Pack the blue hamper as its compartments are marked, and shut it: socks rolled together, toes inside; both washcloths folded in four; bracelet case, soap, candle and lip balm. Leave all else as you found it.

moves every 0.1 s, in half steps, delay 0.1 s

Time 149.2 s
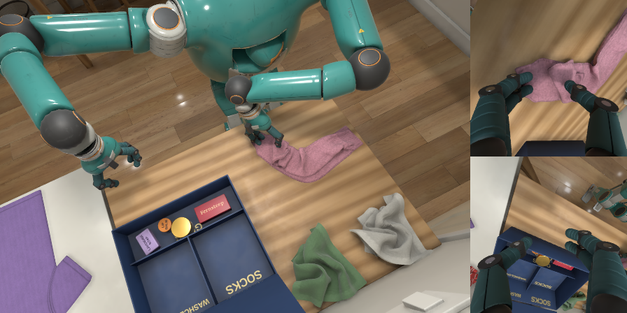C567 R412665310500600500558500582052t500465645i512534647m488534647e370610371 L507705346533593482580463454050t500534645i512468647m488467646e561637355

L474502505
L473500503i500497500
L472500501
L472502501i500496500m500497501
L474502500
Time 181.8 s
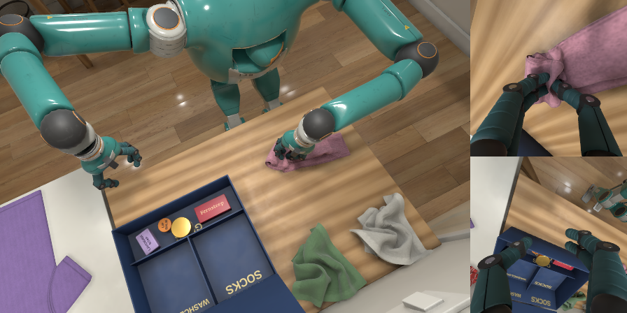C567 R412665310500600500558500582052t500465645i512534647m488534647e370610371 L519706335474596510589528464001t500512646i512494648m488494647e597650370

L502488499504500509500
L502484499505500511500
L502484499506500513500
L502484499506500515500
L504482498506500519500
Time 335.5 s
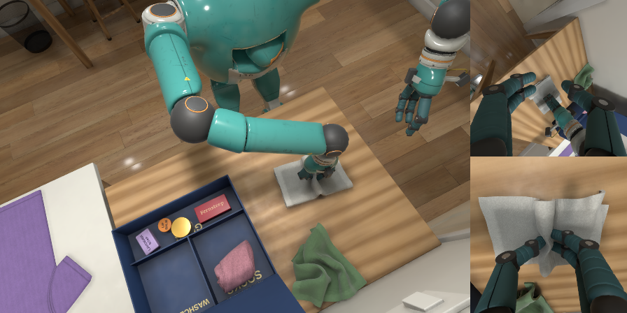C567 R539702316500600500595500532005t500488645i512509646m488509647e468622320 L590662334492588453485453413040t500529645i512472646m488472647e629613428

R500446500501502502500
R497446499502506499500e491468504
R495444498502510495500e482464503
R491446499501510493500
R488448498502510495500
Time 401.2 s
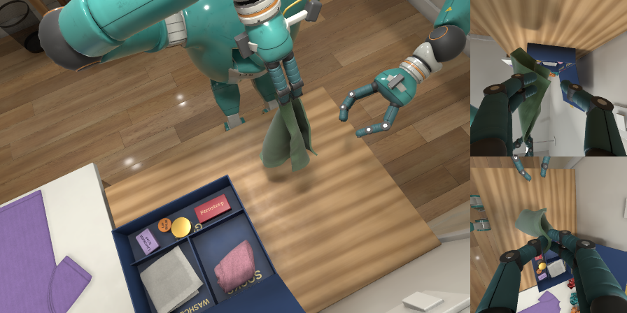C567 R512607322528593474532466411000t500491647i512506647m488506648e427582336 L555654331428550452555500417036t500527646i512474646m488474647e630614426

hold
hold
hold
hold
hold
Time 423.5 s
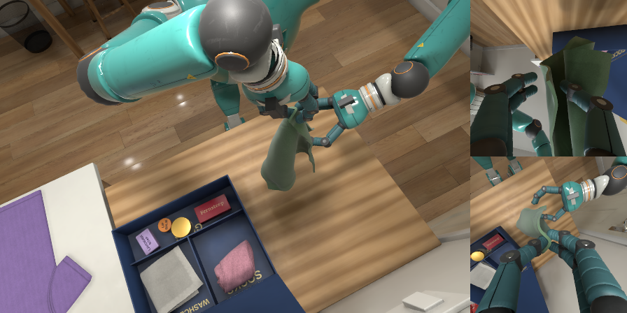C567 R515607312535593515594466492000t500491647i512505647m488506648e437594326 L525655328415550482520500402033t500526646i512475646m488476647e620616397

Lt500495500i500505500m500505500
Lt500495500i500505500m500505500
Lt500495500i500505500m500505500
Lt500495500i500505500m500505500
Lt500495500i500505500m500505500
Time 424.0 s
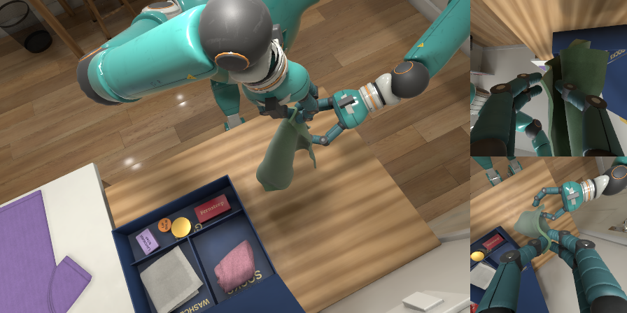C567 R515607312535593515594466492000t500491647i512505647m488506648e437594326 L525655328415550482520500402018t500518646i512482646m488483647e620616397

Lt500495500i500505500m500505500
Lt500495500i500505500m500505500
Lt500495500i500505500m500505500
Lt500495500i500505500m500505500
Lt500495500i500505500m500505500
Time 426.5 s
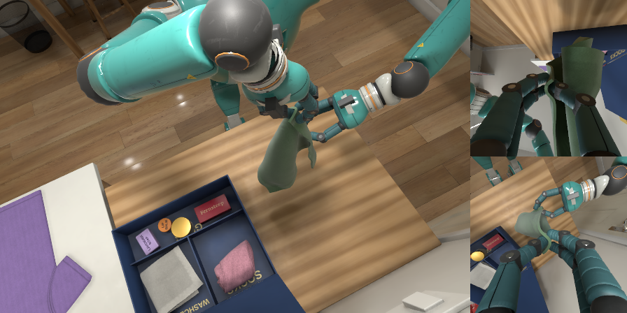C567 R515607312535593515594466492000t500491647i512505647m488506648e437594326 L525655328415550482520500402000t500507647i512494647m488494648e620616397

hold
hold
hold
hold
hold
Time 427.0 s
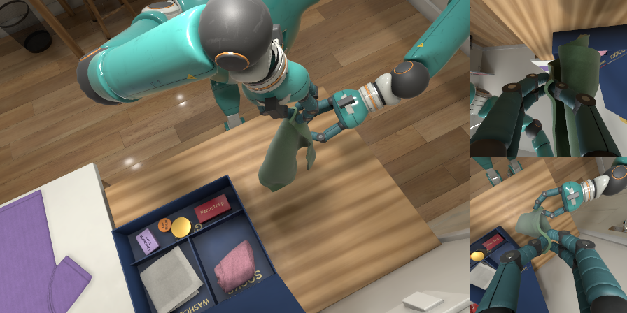C567 R515607312535593515594466492000t500491647i512505647m488506648e437594326 L525655328415550482520500402000t500507647i512494647m488494648e620616397

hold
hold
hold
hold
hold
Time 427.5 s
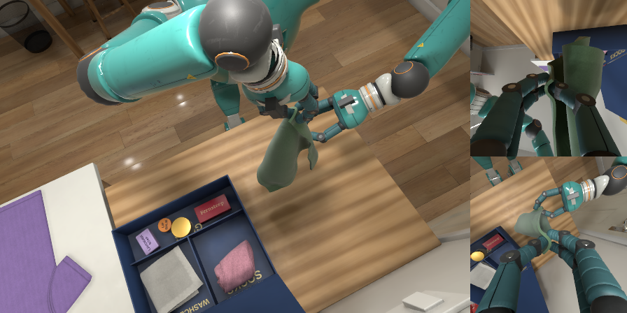C567 R515607312535593515594466492000t500491647i512505647m488506648e437594326 L525655328415550482520500402000t500507647i512494647m488494648e620616397

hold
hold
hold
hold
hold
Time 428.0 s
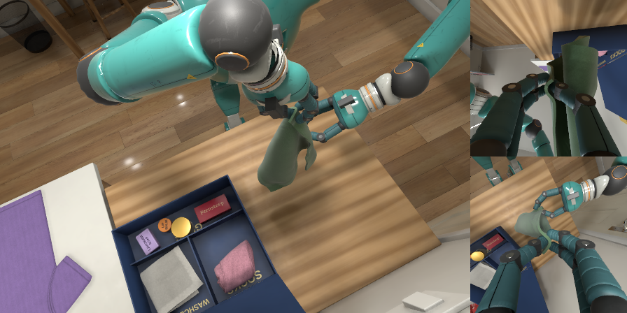C567 R515607312535593515594466492000t500491647i512505647m488506648e437594326 L525655328415550482520500402000t500507647i512494647m488494648e620616397

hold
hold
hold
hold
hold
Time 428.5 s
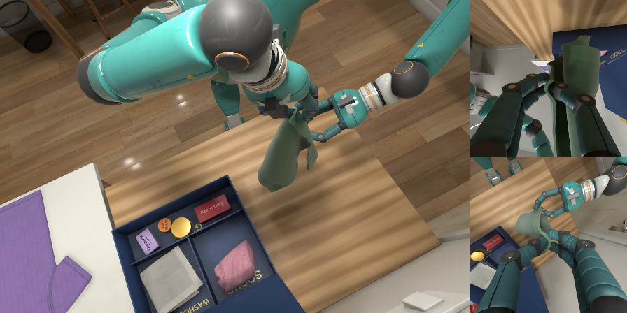C567 R515607312535593515594466492000t500491647i512505647m488506648e437594326 L525655328415550482520500402000t500507647i512494647m488494648e620616397

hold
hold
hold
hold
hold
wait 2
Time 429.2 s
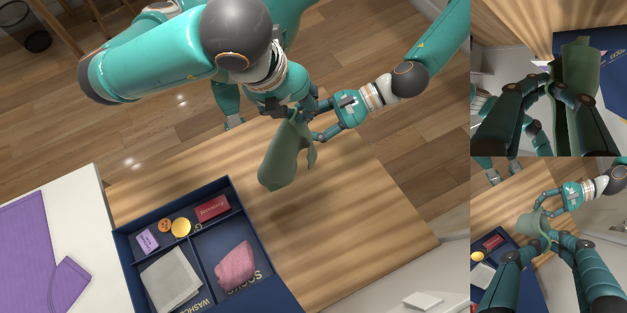C567 R515607312535593515594466492000t500491647i512505647m488506648e437594326 L525655328415550482520500402000t500507647i512494647m488494648e620616397

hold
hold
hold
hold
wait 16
R498500501500504500500 L505498502499500498500
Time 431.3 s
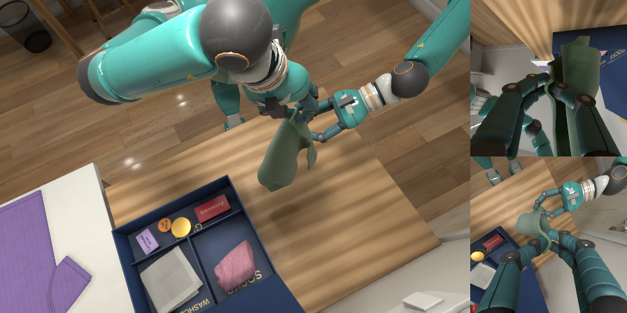C567 R515607312535593515594466492000t500491647i512505647m488506648e437594326 L525655328415550482520500402000t500507647i512494647m488494648e620616397

R497502503498508501500 L511498504498498494500e500482511
R496502506498512501500 L516496506498498490500
R494504507498514501500 L519492509497498488500
R494506507498516501500 L521492508497496488500
R494506507499516498500 L521492508497496488500
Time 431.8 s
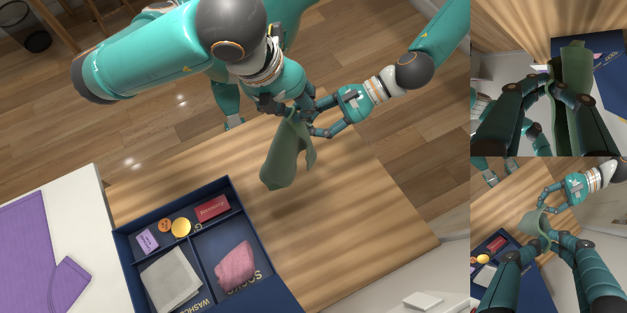C567 R514607313535593510593467483000t500491647i512505647m488506648e434594327 L529654330419556480522496402000t500507647i512494647m488494648e621612400

R494506507499516498500 L521492508497498488500
R493508505498516501500 L520492511497498488500
R494508507498516501500 L522492510498496486500
R494508507498518501500 L521492508498496486500
R494508507498518501500 L518490507498496486500
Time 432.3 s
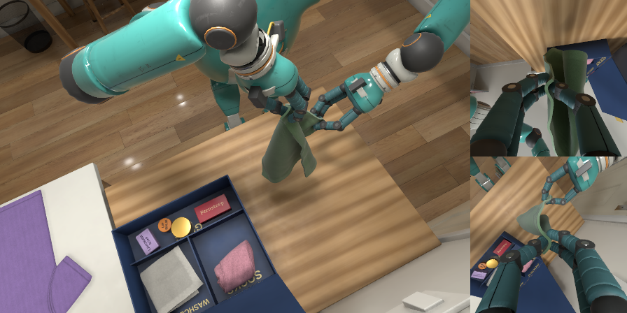C567 R512609315537593502589466469000t500491647i512505647m488506648e429594327 L535651332427564476524491403000t500507647i512494647m488494648e621606406

R496510506498516501500e485494506 L518492507498496486500
R496510506500516500500e486492508 L519490509498496486500
R496512506500516500500 L519490509498496486500
R496514506499516503500 L517490508498496486500
R495512504498516501500 L517492508498496486500
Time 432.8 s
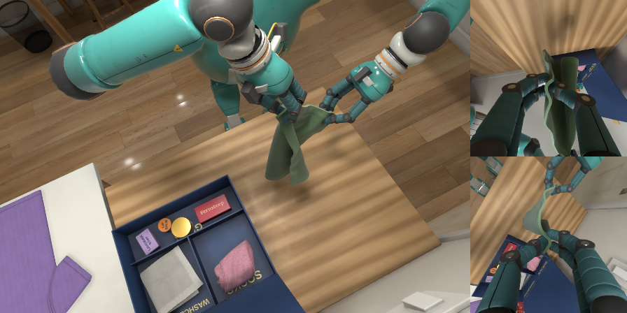C567 R511613316536593496583466455000t500491647i512505647m488506648e425593329 L541649334438573472526485405000t500507647i512494647m488494648e621602411

R493514505498516501500 L517494508500496485500
R494516507500516500500 L516492506498496486500
R496516506500516500500 L514492507498496486500
R496518506499516503500 L514492507499496487500
R496518506499516503500 L511492506499496487500
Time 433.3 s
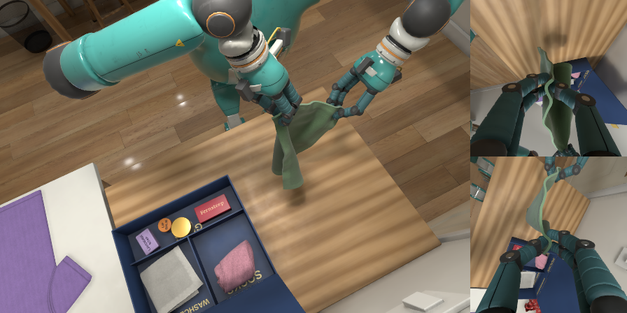C567 R510617318534593489575466443000t500491647i512505647m488506648e422593330 L545647336449580468528480406000t500507647i512494647m488494648e620598414

R496518506498518501500 L511494506500494485500
R496518506498518501500 L511496506500494485500
R496518506500516500500 L511494506498496486500
R498520505500516500500 L509494507499496487500
R496520506498516501500 L509496507501494487500
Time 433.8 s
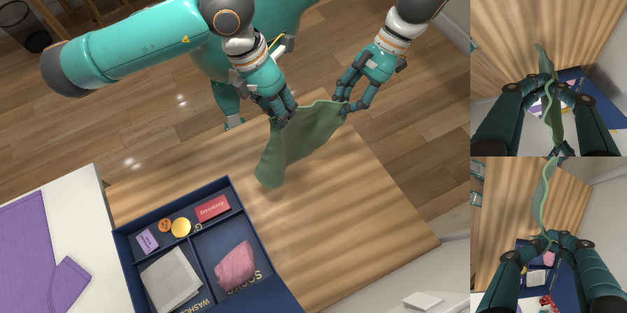C567 R509622319531594483565466432000t500491647i512505647m488507648e421593330 L549646338462586465529475408000t500507647i512494647m488494648e619595416

R496520506498516501500 L509496505500494485500e498496494
R496520506498516501500 L509494505500494485500e499500494
R496524506498516501500 L509496505501496487500e498498494
R496524506498516501500 L506498504499496487500e495496493
R496522506498516501500 L506496504499494487500
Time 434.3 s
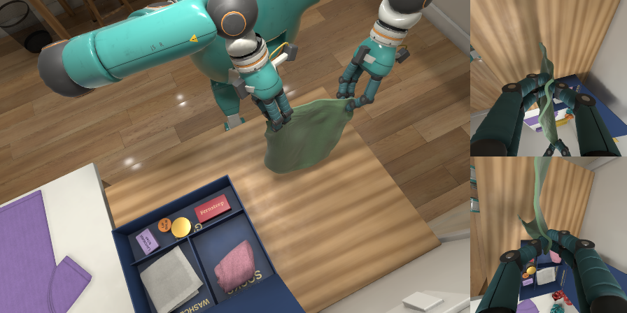C567 R508628321527593477554465424000t500491646i512505647m488507648e420592331 L552645339475590464530472409000t500507647i512494647m488494648e618593415

R496524506498516501500 L506496504501494487500e494494492
R498526505498516501500 L506496504500494485500
R498528505499516503500 L505496502498494486500e494498487
R498528505497516503500 L505496502499494487500
R498526505496516502500 L506498504501494487500
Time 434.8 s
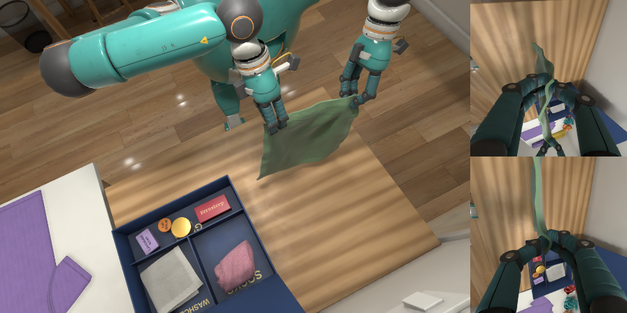C567 R507635322521593471542465417000t500491646i512505647m488507648e421592330 L554644340489592462531467411000t500507647i512494647m488494648e616592412

R498526505496514502500 L503496503500494485500e491494484
R498526505499512503500 L503496503499494487500
R499522503499510503500 L503498501498496490500
R501516502498508501500e507494501 L503498501499498492500
hold
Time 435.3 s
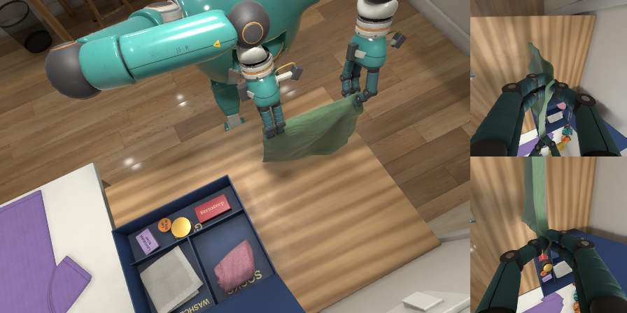C567 R506642323516593467533463413000t500491646i512505647m488507648e424592329 L555643341502592461531462413000t500507647i512494647m488494647e614590409

hold
R500500500
hold
hold
hold
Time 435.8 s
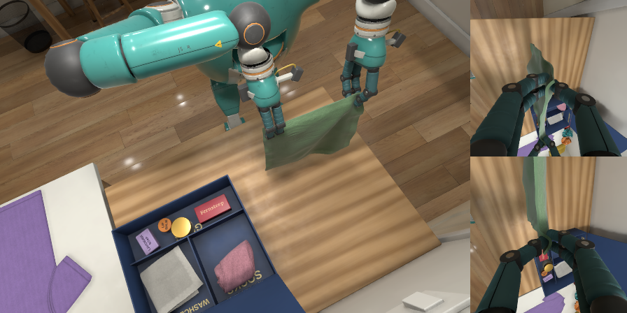C567 R506642323516593466532463413000t500491646i512505647m488507648e424592330 L555643341503592461531462413000t500507647i512494647m488494647e613589409

hold
hold
hold
hold
hold
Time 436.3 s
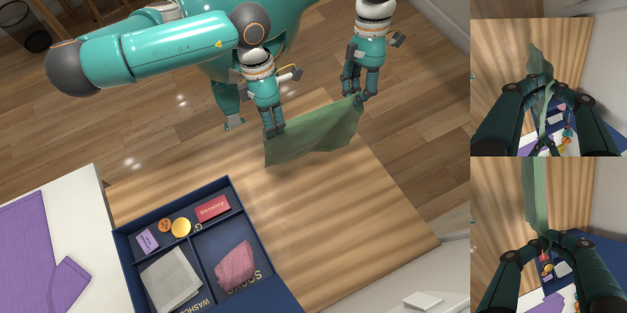C567 R506642323516593466532463413000t500491646i512505647m488507648e424592330 L555643341503592461531462413000t500507647i512494647m488494647e613589409

hold
hold
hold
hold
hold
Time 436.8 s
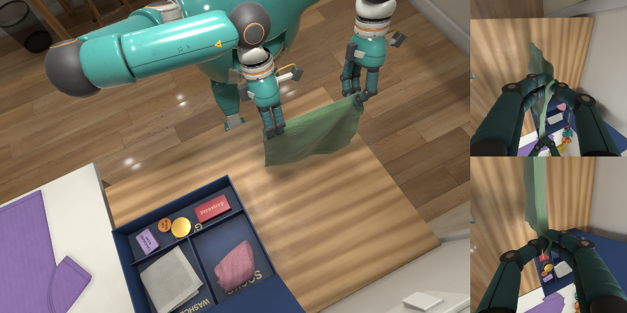C567 R506642323516593466532463413000t500491646i512505647m488507648e424592330 L555643341503592461531462413000t500507647i512494647m488494647e613589409

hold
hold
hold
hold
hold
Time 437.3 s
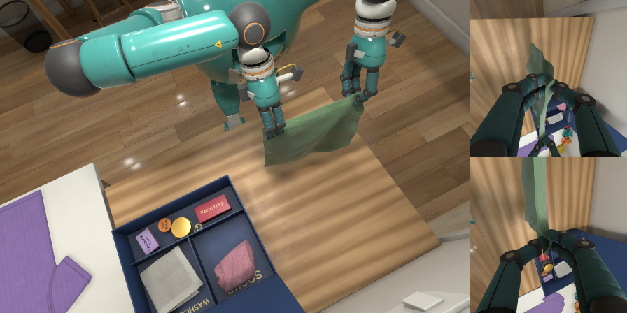C567 R506642323516593466532463413000t500491646i512505646m488507648e424592330 L555643341503592461531462413000t500507647i512494647m488494647e614589409

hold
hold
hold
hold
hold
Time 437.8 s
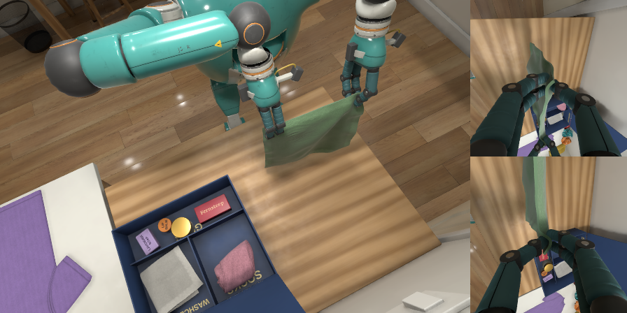C567 R506642323516593466532463413000t500491646i512505646m488507648e424592330 L555643341503592461531462413000t500507647i512494647m488494647e614589409

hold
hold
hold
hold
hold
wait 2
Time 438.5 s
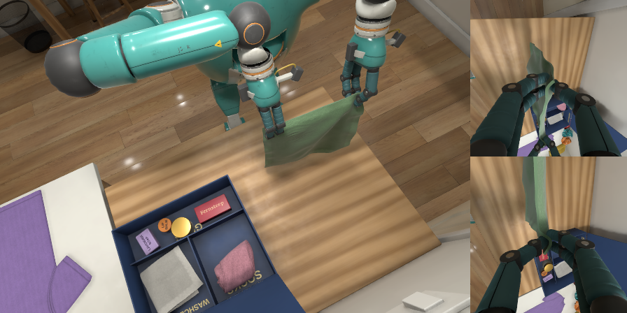C567 R506642323516593466532463413000t500491646i512505646m488507648e424592330 L555643341503592461531462413000t500507647i512494647m488494647e614589409

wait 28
R501508493 L502510495
R502518484501500502500 L505520487503500501500
R506528473503500501500 L510530478
R511532465504500500500 L515534470503498501500
R514530461 L516534462
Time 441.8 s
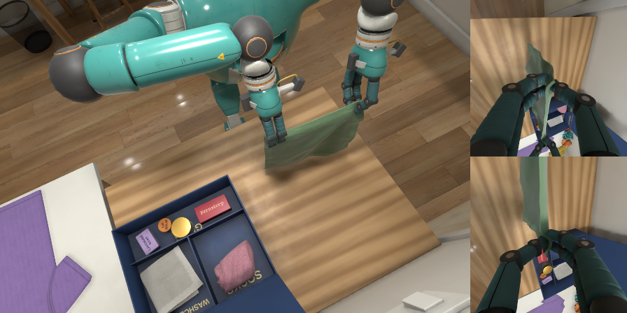C567 R507647319515593467532464412000t500491646i512505646m488507648e424594328 L557648338502593462532464412000t500507647i512494647m488494647e614591407

R515528459 L515530459502500499500
R515528459501500502500 L515528459
R513528460 L515528459501500502500
R514530461 L516530461
R514532461e512512493 L514532461
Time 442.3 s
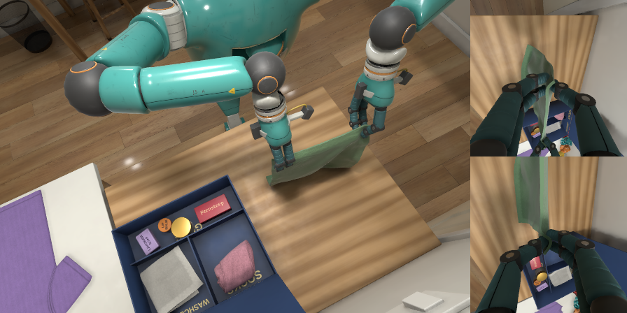C567 R511655308514594469533466412000t500491646i512505646m488507648e428599325 L561656326502593464532466412000t500507647i512494647m488494648e613596400

R515532463 L514534461
R513532464 L515534463
R511534465 L513534464
R512536467 L513536464
R512538467 L512538467
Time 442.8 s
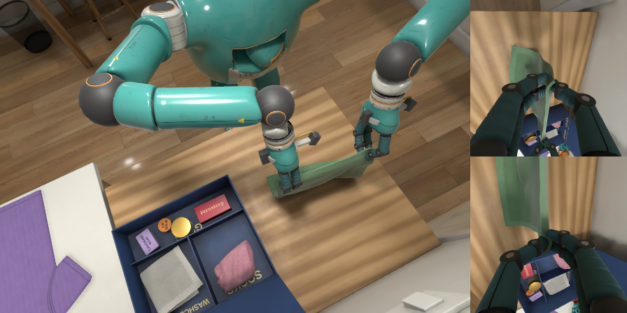C567 R515664298514594469533466412000t500491646i512505646m488507648e432604322 L565666316501593464532466412000t500507647i512494647m488494648e612601394

R512538467 L513538468e491512480
R513538468 L513538468
R511538469 L512538467
R511542469 L513542468
R511538469 L511538469
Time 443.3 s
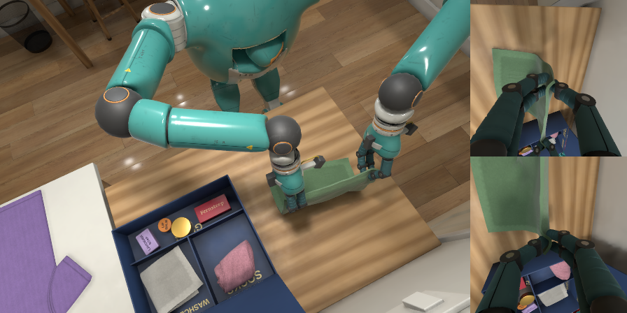C567 R518675289514594469533466412000t500491646i512505646m488507648e437611319 L568677307501593464532466412000t500507647i512494647m488494648e610606388

R508532477 L508532477
R504522485 L506522484
R503510492 L503512492
hold
hold
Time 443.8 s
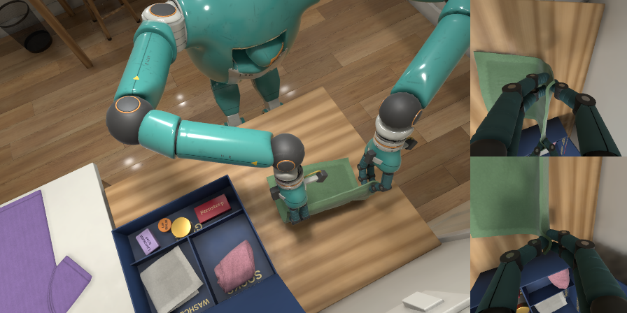C567 R520681284514594469533466412000t500491646i512505646m488507648e440616317 L570683302501593464532465412000t500507647i512494647m488494648e609611384

hold
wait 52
R496502511499502498500 L497500508498502496500
R492502521495506498500e491486504 L492502517492506492500
R487504532491508499500 L488504527489506490500
R484506539489508500500 L484508533488506488500
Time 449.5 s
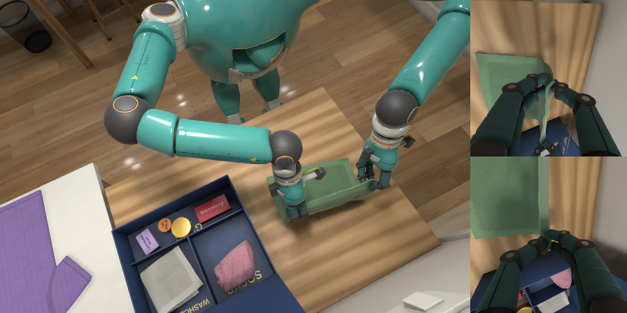C567 R519682286514593467531464412000t500491646i512505646m488507648e438614318 L569683304503592462530462412000t500507647i512494647m488494647e609610385

R482512545487508501500 L485514535487506490500
R484514544487508499500 L486516534488504492500
R486518543488508498500 L491522534488504492500
R485522541488508497500 L490526533488504492500
R486526539486506497500 L491526530489502494500e503508501
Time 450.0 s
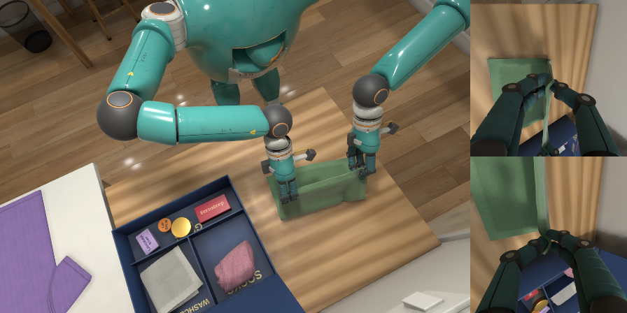C567 R515685298512589455524454415000t500492646i512505646m488507648e436613318 L566687313510586450521449416000t500507647i512494647m488494647e612610388

R487528536487504499500e512506497 L492526527489500496500
R489530535488504498500e518508497 L492528527489500496500
R492532536488502497500e519516494 L495530528489500496500
R491536534486500497500e523522492 L494532527490500498500
R492538532486500497500 L493532525490500498500
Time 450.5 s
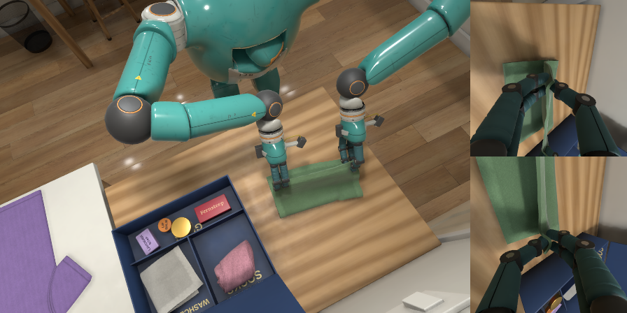C567 R512692308513582444519442421000t500492646i512505646m488507648e440616317 L564694320513580441518440422000t500507647i512494647m488494647e613614388

R495536528488500497500 L494530522490500498500
R493536525492500497500 L495530519493500499500
R495532519495500498500 L496528517496500500500
R497524512496500500500 L497520512496500500500
R499512507 L498512505
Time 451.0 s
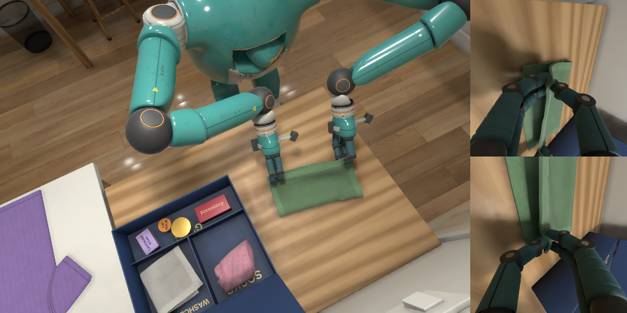C567 R510702315515575436517434427000t500492646i512505646m488507648e446624316 L562702326514575435517434427000t500507647i512494647m488494647e615622386

R499504503 Le499498498
L500500500
hold
hold
hold
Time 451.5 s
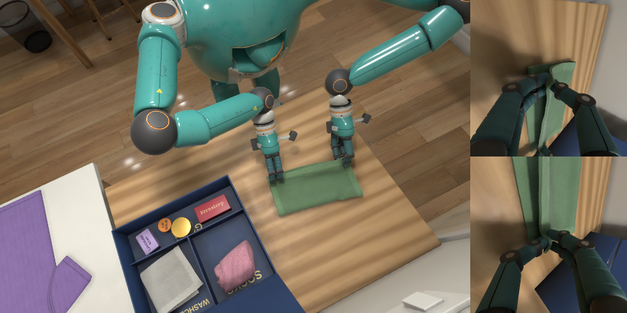C567 R510704316515575435517433427000t500492646i512505646m488507648e447625316 L562704327515574435517433428000t500507647i512494647m488494647e615623386

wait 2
Rt500511495i500494497m500489495 Lt500487494i500509496m500509496
Rt500503497i500502499m500498497 Lt500497497i500501498m500501498
Rt500493499i500510500m500507498 Lt500508498i500492499m500491499
Rt500489499i500513500m500511498 Lt500512499i500489499m500488499
Rt500488500i500513500m500512499 Lt500512500i500488500m500488500
Rt500493500i500507500m500507500 Lt500507500i500493500m500493500
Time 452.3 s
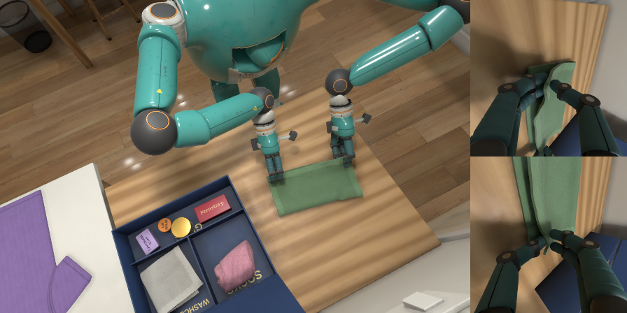C567 R510703316515575435517433427007t500487645i512512646m488511646e447625316 L562704327515574435517433428007t500513645i512489646m488488646e615623386

Rt500498500 Lt500502500
hold
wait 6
R499500503 L502500504502500499500
R494500507504500500500 L502500510504500500500
R488500514510500502500 L504498515507500501500
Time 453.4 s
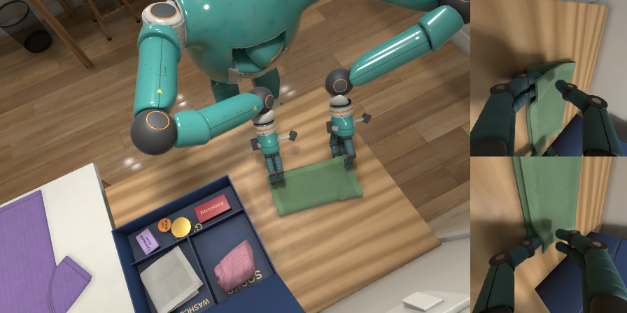C567 R510703316515575435517433427021t500481645i512518646m488518646e447625316 L562704327515575435517433427021t500519645i512482646m488481646e615623386

R484498518512500503500 L508496523512500503500
R482496519512500503500 L507496527515500504500
R480496519512500503500 L508496529514500503500
R479494518514500503500 L511494526514500503500
R482490514517500504500 L518490521517500504500
